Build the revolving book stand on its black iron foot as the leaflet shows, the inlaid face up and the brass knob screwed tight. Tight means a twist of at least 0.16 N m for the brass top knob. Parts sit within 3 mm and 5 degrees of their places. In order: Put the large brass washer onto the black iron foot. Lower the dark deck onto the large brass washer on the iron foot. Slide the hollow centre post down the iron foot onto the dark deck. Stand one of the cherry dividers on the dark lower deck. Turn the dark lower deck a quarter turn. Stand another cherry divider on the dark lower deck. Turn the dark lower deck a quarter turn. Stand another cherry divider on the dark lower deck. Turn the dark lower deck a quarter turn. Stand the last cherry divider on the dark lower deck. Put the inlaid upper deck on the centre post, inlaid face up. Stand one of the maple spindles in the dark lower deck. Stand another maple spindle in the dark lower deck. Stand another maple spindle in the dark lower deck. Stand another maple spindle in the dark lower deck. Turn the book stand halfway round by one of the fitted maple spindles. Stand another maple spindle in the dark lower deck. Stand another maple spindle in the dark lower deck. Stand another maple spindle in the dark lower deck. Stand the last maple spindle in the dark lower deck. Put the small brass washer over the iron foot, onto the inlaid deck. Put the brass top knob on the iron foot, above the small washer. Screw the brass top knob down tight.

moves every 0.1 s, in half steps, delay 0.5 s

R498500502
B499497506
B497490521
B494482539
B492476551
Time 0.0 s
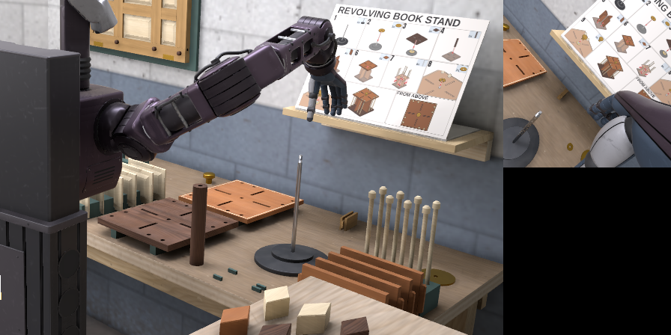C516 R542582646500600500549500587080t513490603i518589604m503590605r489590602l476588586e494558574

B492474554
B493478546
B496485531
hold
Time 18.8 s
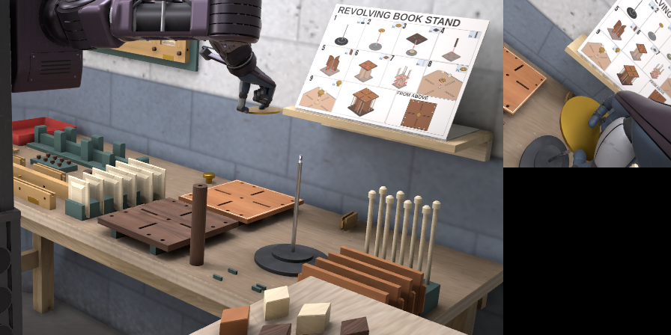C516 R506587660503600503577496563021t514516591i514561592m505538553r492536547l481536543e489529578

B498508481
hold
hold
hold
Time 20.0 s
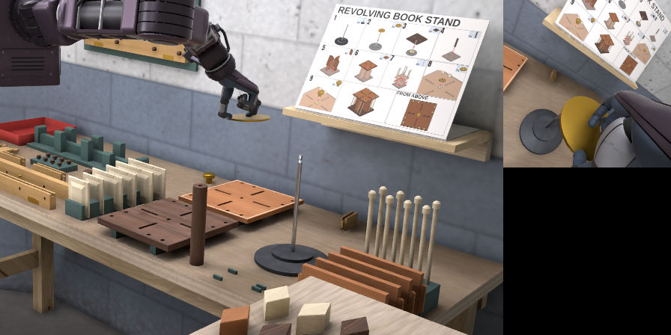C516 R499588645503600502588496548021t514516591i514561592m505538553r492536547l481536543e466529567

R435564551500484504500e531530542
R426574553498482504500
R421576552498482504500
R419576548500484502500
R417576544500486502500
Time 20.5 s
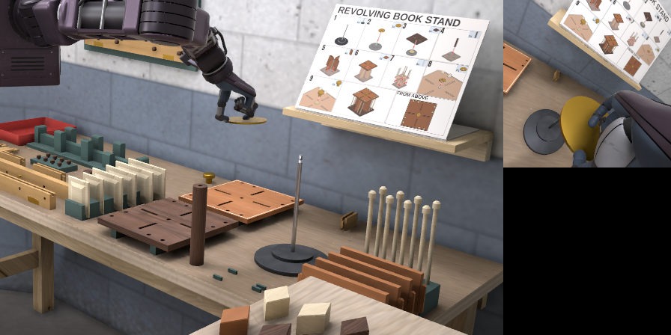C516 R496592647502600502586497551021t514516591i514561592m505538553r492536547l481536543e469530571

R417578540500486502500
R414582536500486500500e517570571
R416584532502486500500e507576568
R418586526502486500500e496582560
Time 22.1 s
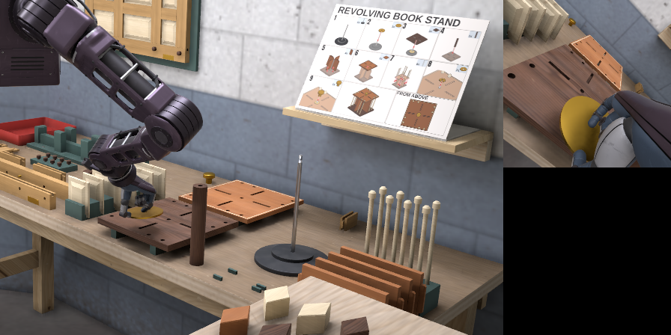C516 R440659670502600503564497577021t514516591i514561592m505538553r492536547l481536542e465587605

hold
R500502500t500510497i502490496
Rt500501500i500499500
Rt500498500i500502500
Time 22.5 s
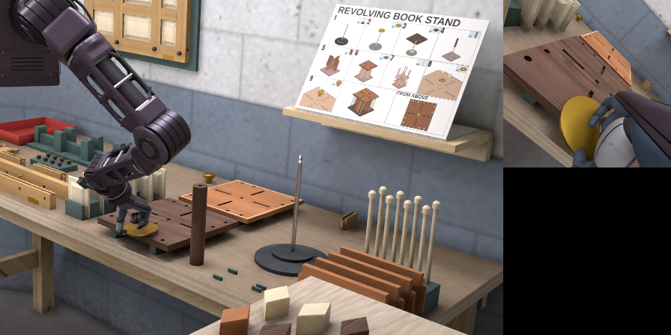C516 R440667670502600503564496577021t514516591i514561592m505538553r492536547l481536542e462590605

Rt498496500i499505500
Rt499493500i499509499m500499502r500500501l500500501
R498500502t498494500m500500505r500500503l501498503
Rt500498499m500500505r500499503l501498505
Rm500500505r500498505l500499503
Ri500502500m500500504r500499503l501498503
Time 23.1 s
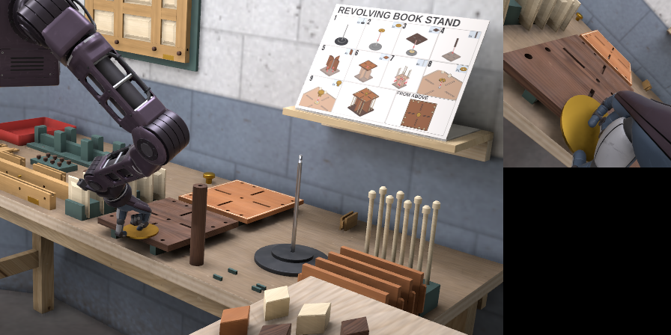C516 R440667669502600503564496577022t514515591i514562592m505538553r492536547l481536542e462590605

Rm500499504r500500503l501499502
Ri500501500r500500502l501499502
hold
Ri500499500r500500501l500500501
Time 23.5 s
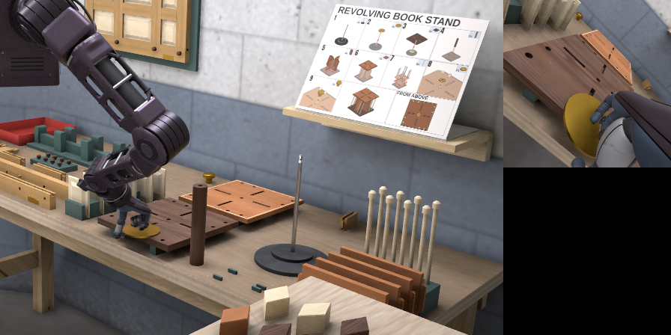C516 R440667669502600503564496577031t512509591i513570591m505537558r492535550l482534546e462590605

R500498502r500500501
R500488502
R498474500i500499500
R494460494r500499501l500500501
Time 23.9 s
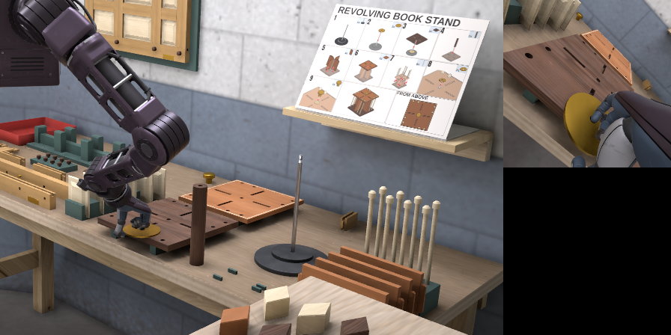C516 R440667670502600503564496577030t513510591i513570591m505536562r492534554l482532549e462590605

R489454487
R487458487
R487468489
R492482495
R496492498
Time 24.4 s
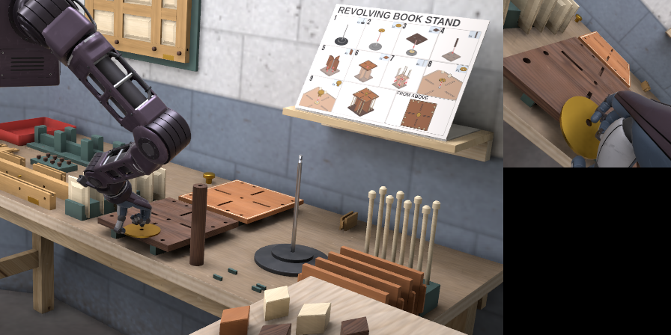C516 R440662669502600503564496577030t513510591i513569591m505536562r492534555l482532550e463589603

hold
hold
hold
Rt501499503i500502505m500500504
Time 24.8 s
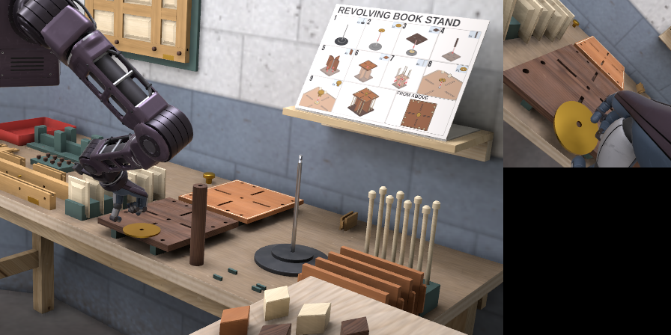C516 R438656667502600503564496577030t513510591i513569591m505536562r492533556l482532550e464587601

Rt503493509i502509511m499502517
Rt500487512i503516512m499519535
Rt497484509i505516507m500547537
Rt499487504i505507503m501546524
Ri504500501m501532508
Rt501497500i503501500m501516500
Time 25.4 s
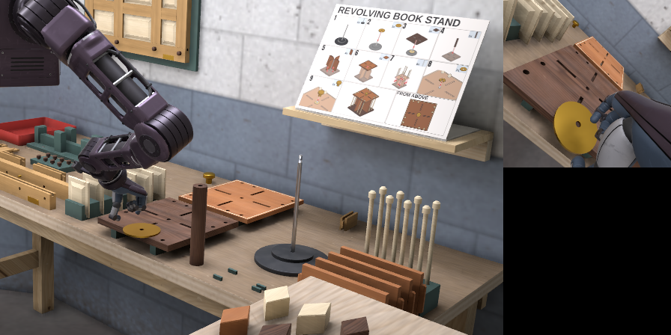C516 R438656667502600503564496577033t514508594i513573597m505536568r492533556l482532550e464587600

Rt500498500
hold
R498500500498498498500i500501500m500501500
R496500498496490494500e493502492
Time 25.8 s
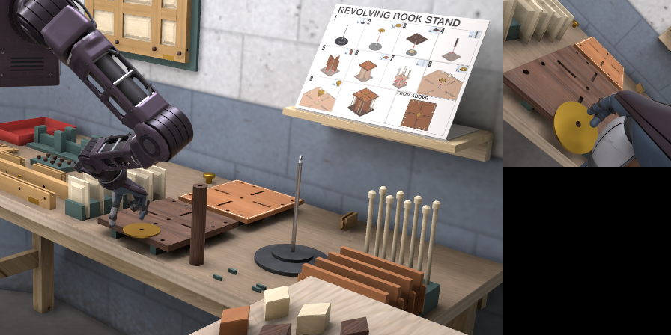C516 R438656667502600503564496577080t513491603i519587605m505582605r492533556l482532550e464587600

R494498496493480488500e491504487
R491498493491472483500e493504486
R491496493489466481500e493506486
R491498493487466481500e493504488
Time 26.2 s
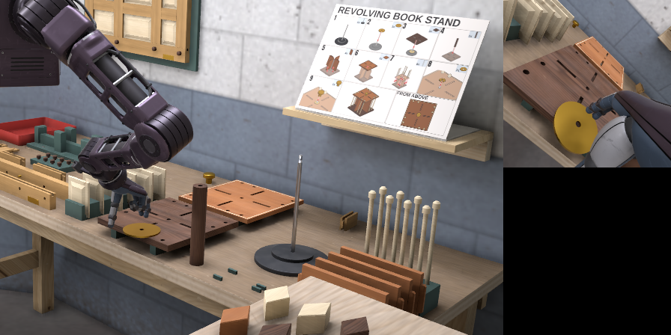C516 R438656667503600503564496577080t513489603i520589604m506590605r492533556l482532550e464587600

R492498495487466481500t500505501i500495501m500494500e491506487
R492498495488466479500t500512501i500488501m500488500e496502494
R492498495488464479500t499513501i500487501m500488500e498500496
R492498495488464479500t499512500i500489500m500488500e498500496
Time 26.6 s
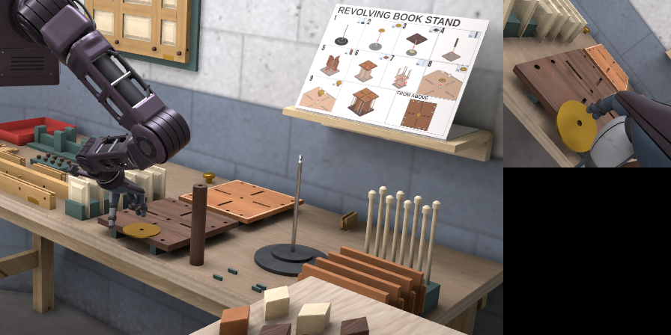C516 R437655665513599498549495587080t513489603i520589604m506590605r492533556l482532550e463588598

R492498495487466481500t500512500i500489500m500488500e493504490
R494498496487466481500t500512500i500489500m500488500e496502494
R494498496488466479500t500512500i500489500m500488500e496502494
R494498496488466479500t500505500i500499500m500498500e496502494
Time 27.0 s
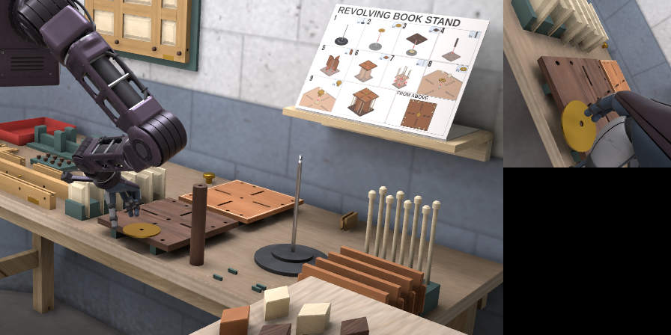C516 R436655664527596495527498596066t513500605i520578606m505579605r492533556l482532550e462589597

R494500494488466479500t501514498i499494499m500494499r500500498l500501498
R494500496489466481500t500501499i500497499m500498499r499500500l500501500
R494500496489466481500t501512497i499490498m500491498r500501499l500500499e498500496
R494500496486466479500t500497500i500501500m500501500r500500501l500500501
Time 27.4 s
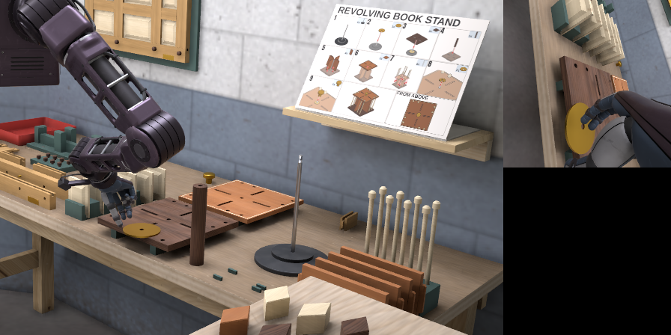C516 R435654663541591495504504600039t513514605i520565606m505565605r492533556l482532550e461589596

R496502494486466479500t500507499i500498500m500498500r500500499l500500499
R496502496488466479500t499494502i501503501m500503501r500500501l500500501e498500494
R498502496488466479500m500501501
R496502494488466479500
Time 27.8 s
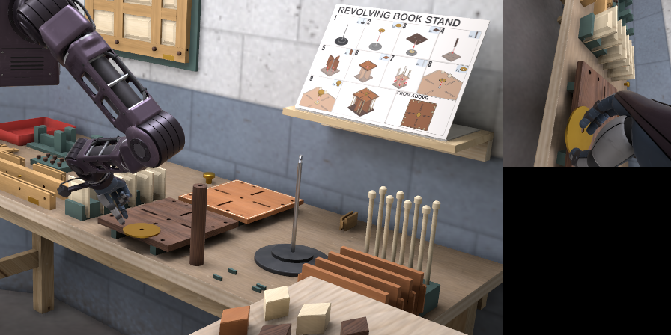C516 R434654662554584499482513597025t513522603i520559605m505560604r492534555l482533550e461589596

R496502496488466479500t500497500e500500496
R496504496486466479500e495502490
R498504494486466479500
R498504494488466479500
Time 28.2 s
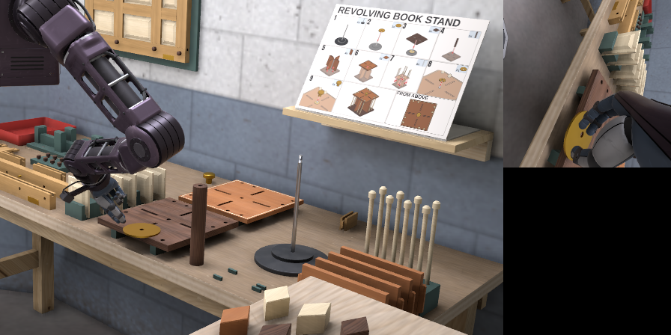C516 R434654661565576506463525589026t512521604i520560605m505560605r492534555l482533550e460589595

R498504496488466479500e500500494
R498506496488466479500
R498506494486468479500
R500506494488468479500e500498494
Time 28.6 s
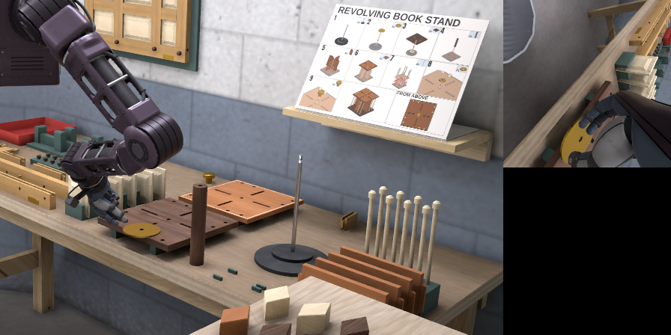C516 R434654660573566517448538576030t512518604i520560605m506561605r492534556l482533550e460589595

R500506494488466479500
R500508494488466479500
R500508494486466479500e500500496
R500508494486466479500e493502488
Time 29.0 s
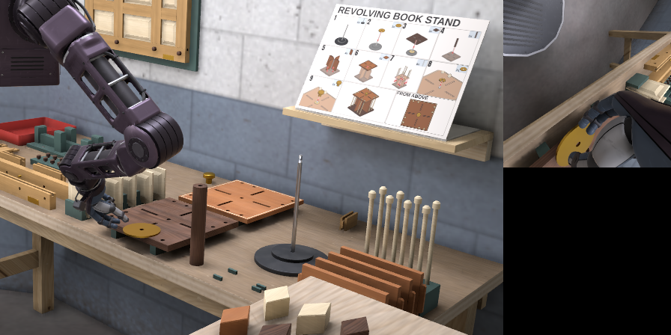C516 R434655659577557529438552559030t512518604i520560605m506561605r492534556l482533550e460589595

R500508494488468479500e495500492
R502510494488468477500e495500492
R502510496488466477500e498500494
R502510496486466479500e498500494
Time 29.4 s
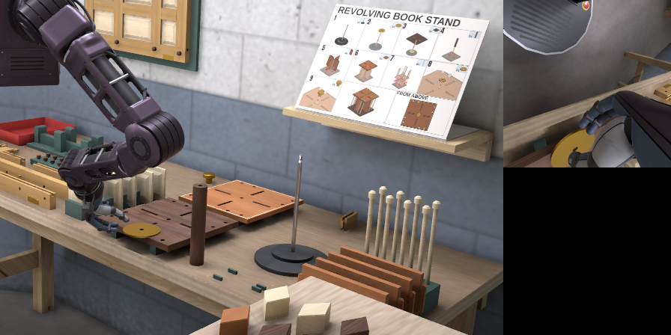C516 R434656658576549543435565540030t512518604i520560605m506561605r492534556l482533550e461589594

R502512496486466479500e497500492
R502512496488468479500
R502512496488468477500e498502496
R502512498488468477500e496502496
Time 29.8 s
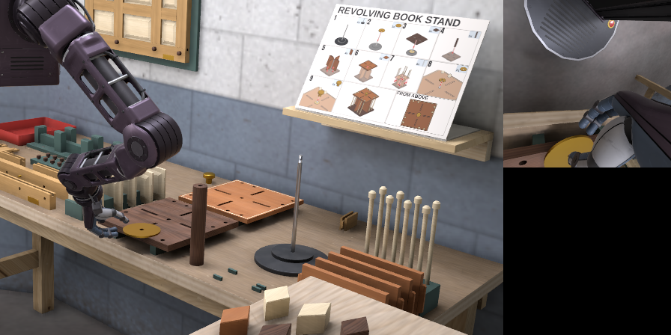C516 R434658657572542556440577520030t512518604i520560605m506561605r492534556l482533550e460589592

R504514498486468477500e498502500
R504514500486466477500e498502498
R504514502486466479500e498502500
R506516502486468479500e498502500
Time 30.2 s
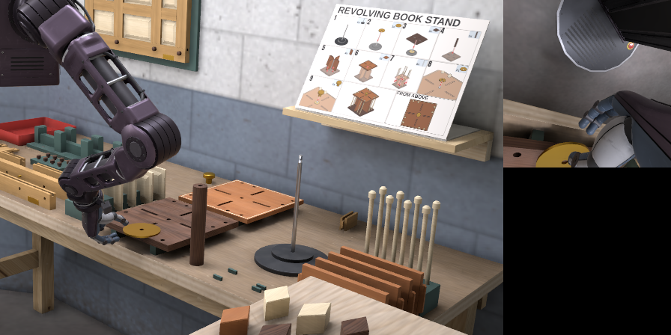C516 R434660657563537568450586500030t512518604i520560605m506561605r492534556l482533550e459589592

R506516502488468477500e496502500
R506514502488472479500e498504502
R504512504491476483500
R502508504493486490500
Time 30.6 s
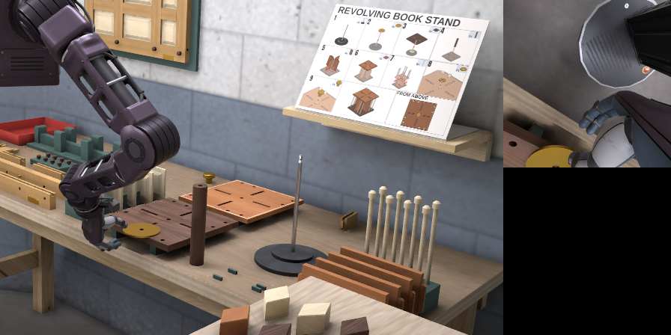C516 R435662656552534578466592483030t512518604i520560605m506561605r492534556l482533550e459589591

hold
hold
hold
R507498514
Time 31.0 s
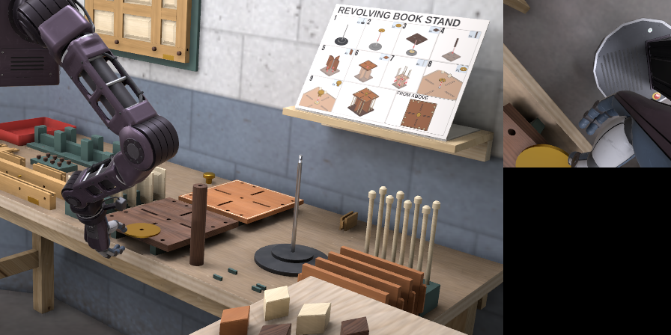C516 R435665657541534585483594470030t512518604i520560605m506561605r492534556l482533550e458590592

R514498527
R518500535
R516500535
R514500533
R512500529
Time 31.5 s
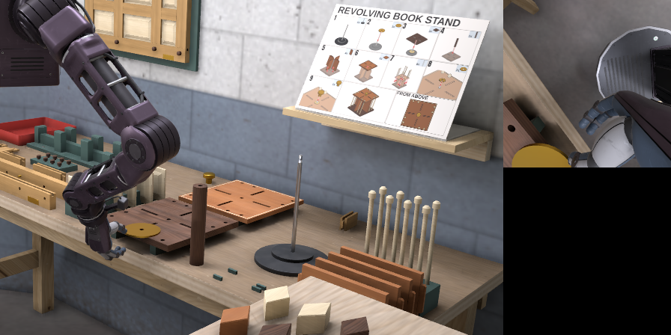C516 R436666657539534585485594469030t512518604i520560605m506561605r492534556l482533550e459590593

R507500518
hold
hold
Rt500505500i500495500m500495500
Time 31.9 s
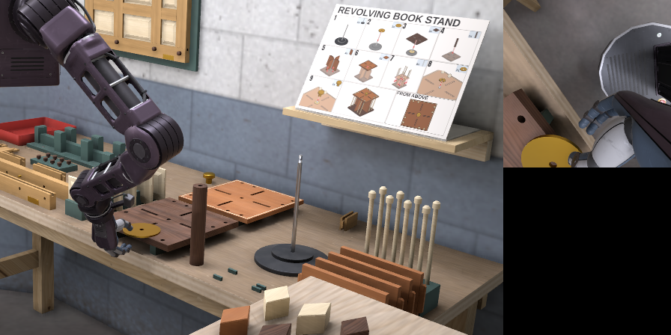C516 R439666663540534585485594469030t512518604i520560605m506561605r492534556l482533550e461590598

hold
R498500502i500495500m500495500
Rt500504500i500495500m500495500
Rt500504500i500495500m500495500
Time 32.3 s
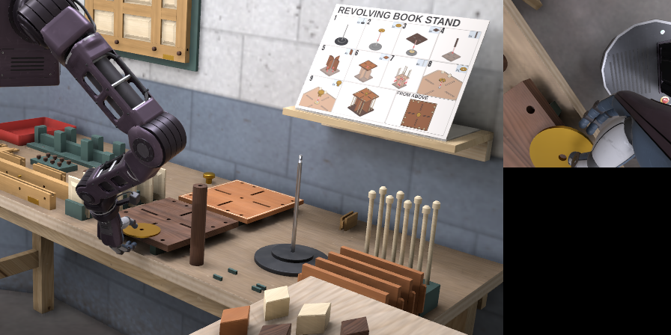C516 R440666666539534585485594469030t512518604i520560605m506561605r492534556l482533550e461590599

Ri500495500m500495500
Rt500504500i500495500m500495500
Rt500504500i500495500m500495500
Rt500504500i500495500m500494500
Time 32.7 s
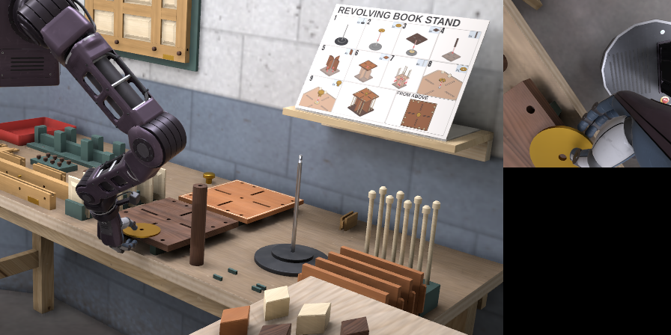C516 R440666666540534585485594469019t512523604i520554605m505555605r492534556l482533550e461590600

Rt500504500i500494500m500494500
Rt500504500m500495500
Rt500504500i499499499m500500499
Rt501507498i498495498m499496497l501500499
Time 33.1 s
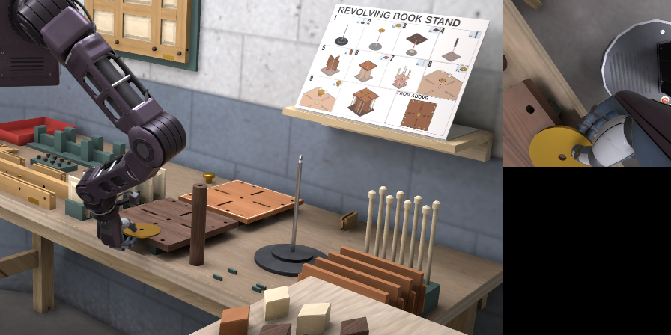C516 R440666666540534585485594469008t513528604i520548605m506548606r492534556l482533550e461590600

Rt502518492i497490495m499490494r500500498l501500498
Rt503526486i496484493m498484491
Rt504528485i496484492m498484491r500500497l500500498
Ri496484493l500500498
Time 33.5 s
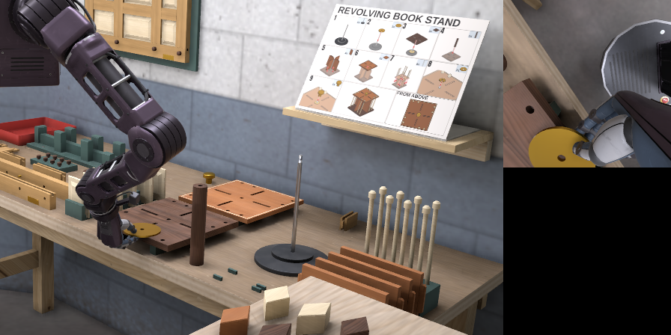C516 R440666666539534585485594469002t513530605i521545606m506545606r492534556l482533550e461590600

Rm498484491r500500498
Ri497483492r500500498l501500498
Rr500500498
hold
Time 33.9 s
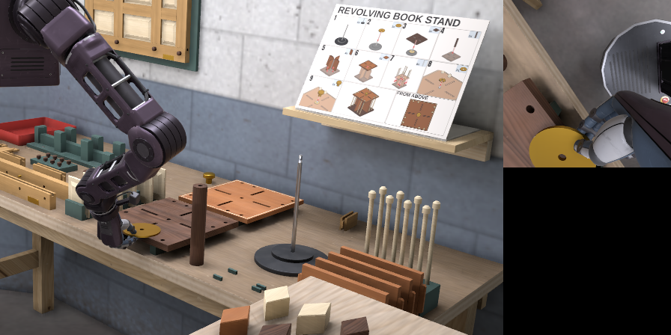C516 R440666666540534585485594469000t512533604i519544605m506544605r492534554l482533548e461590600

Rt504527486i496485493r500500498l500500498
R500492500508500497500
R498480500517500491500
R502466500525500488500i497484492r500501498l500501499
R510450499529500486500
R524428502525502488500
R540410505516504493500t504529484i497486493m499487492r499501499l500501499
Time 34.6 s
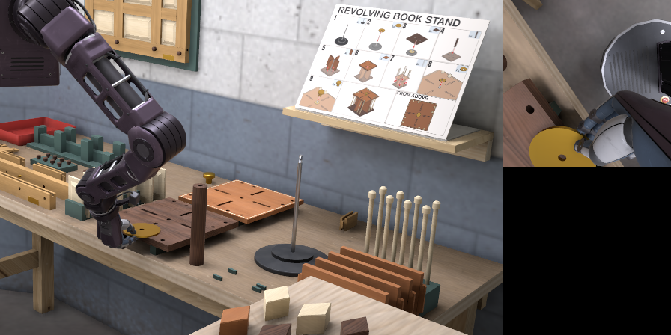C516 R440666666540534585485594469000t512533604i519544606m505544606r492534550l483533545e461590599

R557398508510506497500e538438469
R565396508508506497500e540428471
R571398507508506497500
R573404505506506498500
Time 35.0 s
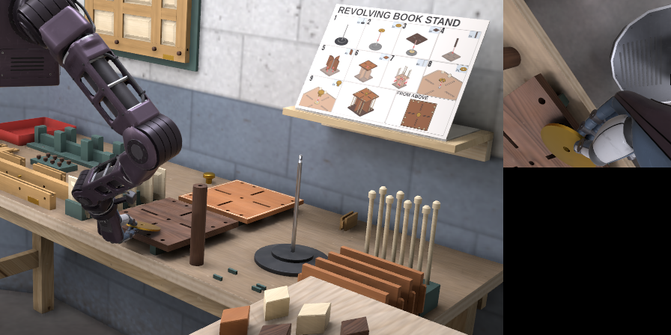C516 R442658666542517589493599485000t512531604i519542605m504542605r492534548l482534544e460589592

R581406504506506498500
R584410504508506497500
R590416502508504495500
R594424497508504495500
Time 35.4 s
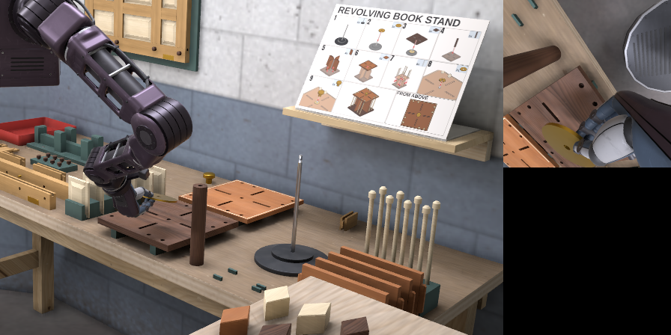C516 R453638667545510589494599492000t513531604i519542605m506542605r491535547l482535543e467575586

R600430493508506495500
R604440491508506495500t503530484i498487494m498488493r500501499
R609448488508506495500
R613456484508506495500
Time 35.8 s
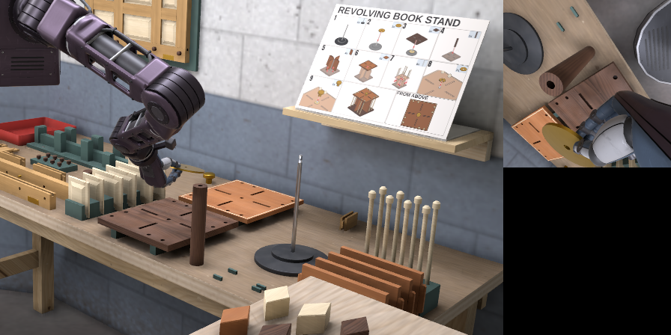C516 R469620667549506587495600496000t513531604i519542605m506542605r491535547l482535543e470561579

R613466482508506495500t502529484i500484492
R615478478508506495500
R615492478508504495500
R613506476508504495500i498487494
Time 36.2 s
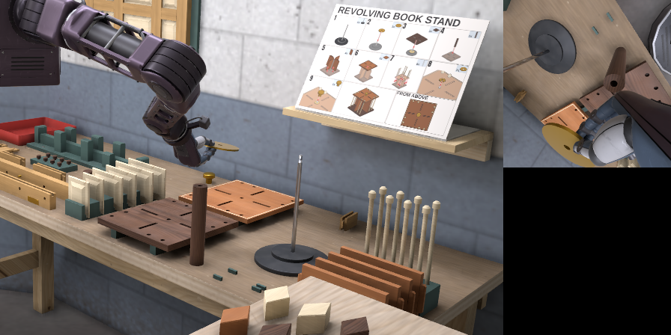C516 R489607666552501586498600501000t512531604i516543605m506542605r491536547l482535543e470550572

R593518481506504498500t502530484i498489495
R563528486
R532526494
R510514497500502498500i495494497m498486492
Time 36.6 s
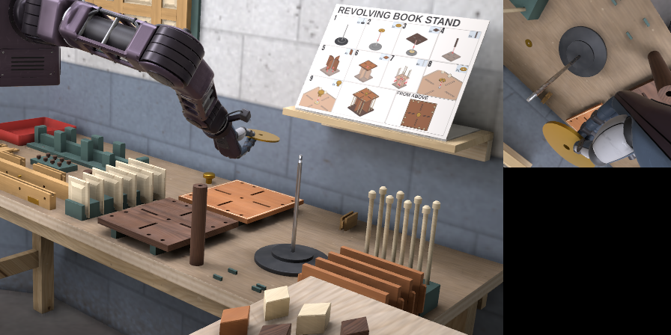C516 R512602662555495584500600506000t512531604i519542605m506542605r491536547l482535543e470546572

hold
hold
Ri496489495m499487492
hold
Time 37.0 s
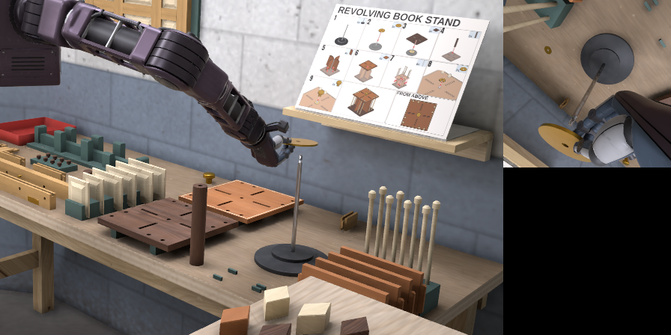C516 R529605658556492583501600509000t512531604i523541605m506543605r491536547l482535543e471550575

R498498502
R498502504502500498500i495491496m499487493
R496510504506500494500
R496518504507500491500
